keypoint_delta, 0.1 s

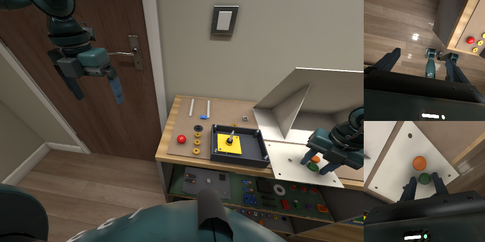R 417 411 223, 1 100 -1, 73 -2 -68, 40. L -226 220 324, 0 100 0, 99 0 -16, 110. Base. Camera 437, 0 69 72, 100 0 0

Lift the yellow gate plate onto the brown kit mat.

R499493500497500503504500497 L500500500 B500500500
